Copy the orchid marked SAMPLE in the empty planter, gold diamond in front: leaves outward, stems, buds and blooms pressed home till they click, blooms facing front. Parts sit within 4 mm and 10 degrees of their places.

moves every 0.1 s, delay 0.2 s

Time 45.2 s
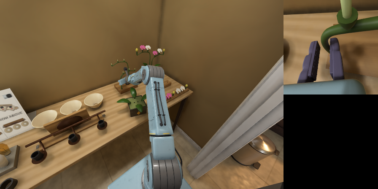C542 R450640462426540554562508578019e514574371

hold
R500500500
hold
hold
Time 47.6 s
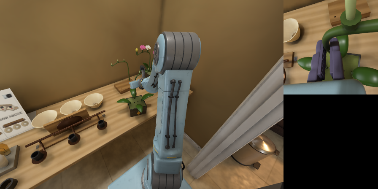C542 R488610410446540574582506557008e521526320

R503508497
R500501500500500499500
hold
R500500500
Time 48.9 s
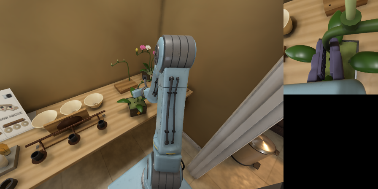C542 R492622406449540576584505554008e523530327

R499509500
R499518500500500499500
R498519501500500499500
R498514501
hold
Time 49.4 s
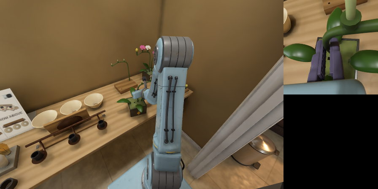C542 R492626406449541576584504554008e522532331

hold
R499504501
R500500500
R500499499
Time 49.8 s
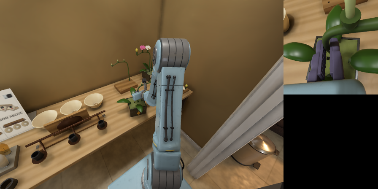C542 R491628406449539576584504554008e522533334

hold
R500498500
hold
R500498500500500500510
hold
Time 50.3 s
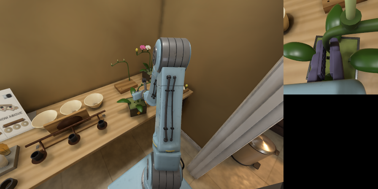C542 R491628406449541576584504554008e522533332

hold
hold
R500500499
R501500499
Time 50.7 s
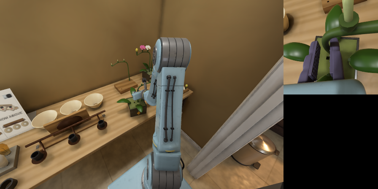C542 R492627406449541576584504554018e522532332

R503498497
R510492486
R516484476499500500500
R515473477497500498500
R509465483496500497500
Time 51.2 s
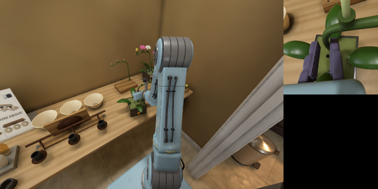C542 R494626403449541576584504554018e523531329

R505460485494500496500
R504458487493500496500
R504460489494500496500
R503463490495500497500
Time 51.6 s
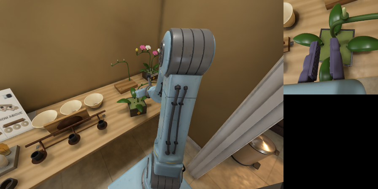C542 R498611395450547573584504555018e523522307

R502466496495501497500
R500469506496501496500
R497477524499502496500
R494488543502504496500
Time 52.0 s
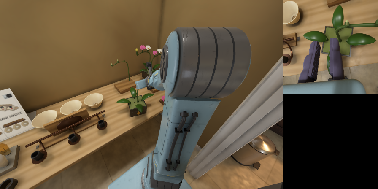C542 R500594391453556569584504554018e521519288

R491495555503505496500
R489497559504506496500
R487499558505506497500
R483501558506507498500
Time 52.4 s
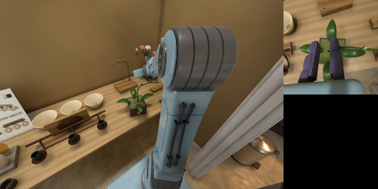C542 R497588407461558572587497550018e521520298

R481503557506507498500e498517548
R480504557506508499500e498521550
R482505549505507499500e504521544
R483505537504506500500e507520537
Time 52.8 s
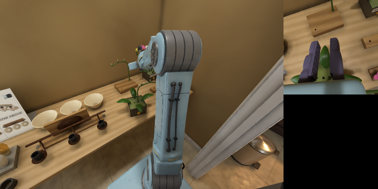C542 R490588432471553579591490540018e520526319

R487504531504506501500e503517530
R487505527503505501500e497516526
R482508533503506501500e491522531
R478513543505509501500
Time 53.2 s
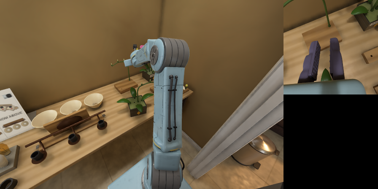C542 R483590450479548585595488530018e520534335

R476520547506512502500
R476525545505514503500
R479530538505514504500
R483535530504512503500
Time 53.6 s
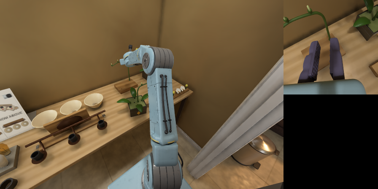C542 R474596467490542590598489517018e513547351

R489537525503508502500
R496537521
R501527514
hold
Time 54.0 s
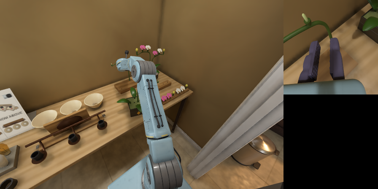C542 R467610481504537593600493499018e501566364

R500502500
hold
R500501500
hold
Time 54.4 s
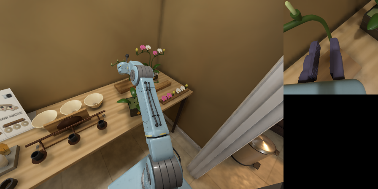C542 R467617485504537593600493498018e500572368

R500501503
R500506514
R501510524
R500512528
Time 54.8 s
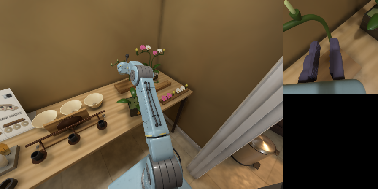C542 R467617485504537593600493498018e500572368

R500509524500499501500
R499506515
R498502507500500500500
hold
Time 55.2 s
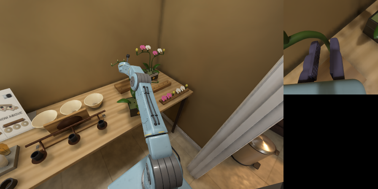C542 R467622495504537593600494499018e498588374

hold
hold
R500500500500500500482
hold
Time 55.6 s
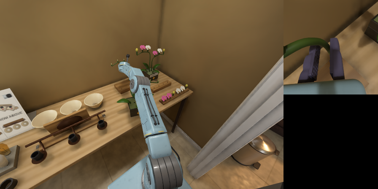C542 R467622497504537593600494499018e497592376

hold
hold
hold
R500500500
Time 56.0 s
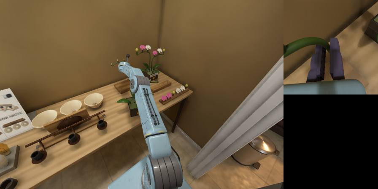C542 R467622497504537593600494499008e497592376

hold
hold
R500487500
R499473499
R500462495
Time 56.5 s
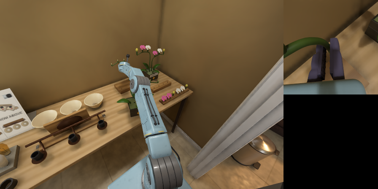C542 R466622497504537593600494499008e497592376

R501459490500501500500
R505456479500503500500
R508457469500504500500
R509458462500505501500
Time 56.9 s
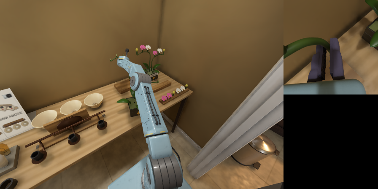C542 R467607495504537593600494498008e499584373

R509464460499506501500
R509475456499506500500
R510484452499505500500
R511492447499505501500e509458461
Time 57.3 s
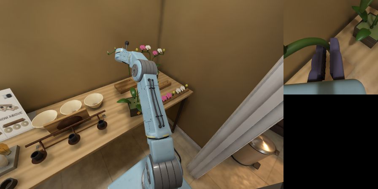C542 R470590480510537592599495491008e503560361

R512498445499505501500e508463461
R512501445499506500500e505468460
R511501444499506500500e504472460
R511502444499505501500
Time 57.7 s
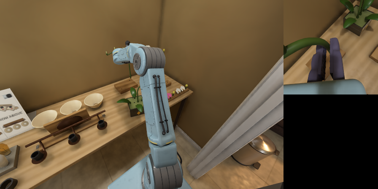C542 R475585457516538591599495484008e507541343

R512502445499505501500
R512505445499506500500
R511510447499506500500
R510517448500505500500
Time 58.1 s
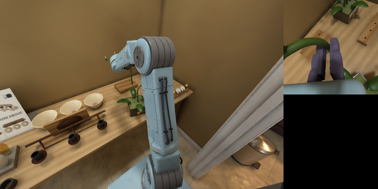C542 R480585433523538590597496477008e509530325

R510524452500505501500
R508530462499505501500
R505531472
R502521485499502500500
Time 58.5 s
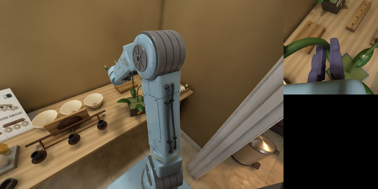C542 R485592410529539588595497470008e509524312

hold
R500501500
hold
R500501500
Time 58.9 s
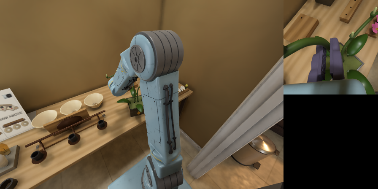C542 R487601403532540586594497466008e508524312

R499503501501500501500
R498504501
R499503501500501501500
hold
R500500500
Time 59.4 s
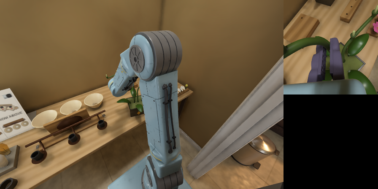C542 R486602403532539586594498466008e507525313

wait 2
R500501500
R499503500
R499506500
R500509500
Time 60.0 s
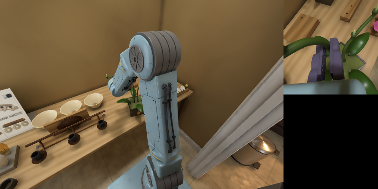C542 R486602403532540586594498465008e507525313

R500507500
hold
hold
hold
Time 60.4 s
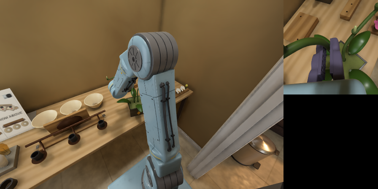C542 R486605403532540586594498465008e506526315

R501509500e501503509
R501518500501500500500
R501519502
R500513502
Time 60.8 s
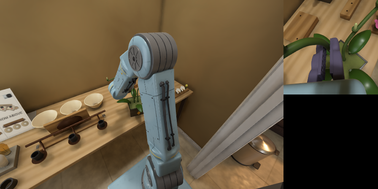C542 R486608403532540586594499465008e506526317

R501510501
hold
R500505500
R500500500
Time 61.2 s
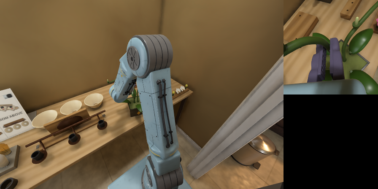C542 R486611404532537587594499465008e505528321

R500500500
hold
hold
hold
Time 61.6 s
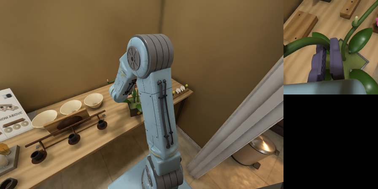C542 R486610403532539586594499465008e505528320

R500499500499500500510
hold
hold
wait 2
R500500499
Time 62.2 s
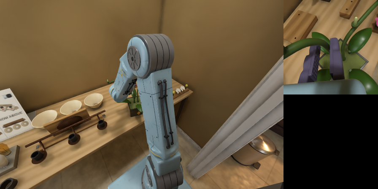C542 R486610403533539586594499465018e505527320

R500498496
R495491483
R490482471
R492467469
R497455475
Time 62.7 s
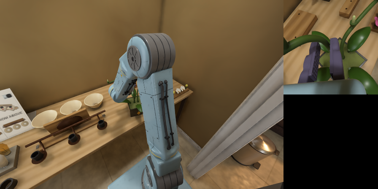C542 R486609399532539586594499465018e505526316

R500448478
R500447480
R498450488499496497500
R495457500498491492515
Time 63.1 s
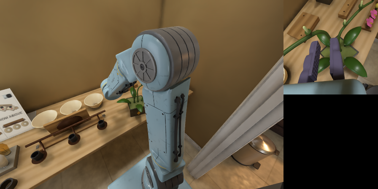C542 R483591388532539586594499466018e511520296

R491471523497483482500
R487484544496475473500
R486492551496472468500
R488493547498471467500
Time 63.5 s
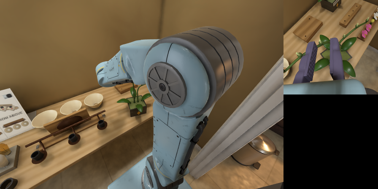C542 R481571389524537590597484480029e516519285

R491495544499471466500
R495498541499472464500
R498501537500473464500
R500504534501473464500
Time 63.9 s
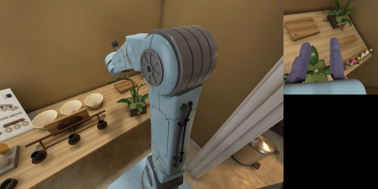C542 R476568409503533594577439519033e514520296

R504507532501474463500
R507509529501474463500
R510511525501475464500
R513514522501475464500
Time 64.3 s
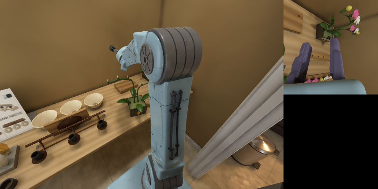C542 R476569424485536592521410538033e514522306

R517517519501475464500
R522520517500475464500
R526522515499475464500
R529524513498475464500
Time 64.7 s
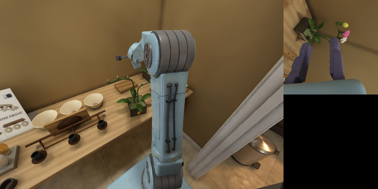C542 R482576434473546585456416532033e516525316

R534525510497474465500
R538526507495474466500e511510519
R545527504494473466500e511510519
R547527501493472467500
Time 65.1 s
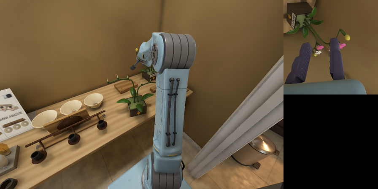C542 R495586440473563573411454507033e522529325

R552527498491472468500
R554527496489472470500
R555525492487472472500
R556523489486472475500
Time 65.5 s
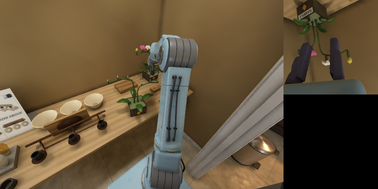C542 R516598440483582555405501469033e527534333

R556520486484472477500
R556519484482473479500
R555515480479473482500
R554513477478472484500
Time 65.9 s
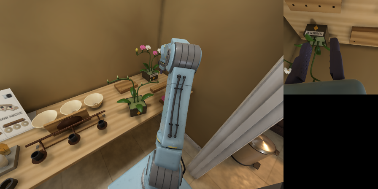C542 R541608436500595532433523430033e535539340

R546515481479474488500
R536520488482479492500
R520533502489488495500
R506545513
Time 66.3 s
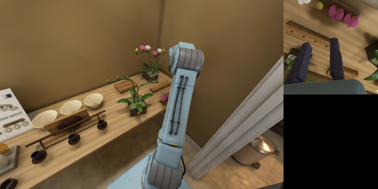C542 R564615427516599504471509405033e542546347

R499551519
R499551519
R500549516
R502545512
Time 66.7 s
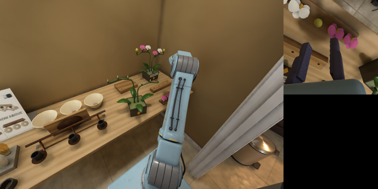C542 R569633431520598496482500402033e545557356

R502528506
hold
hold
hold
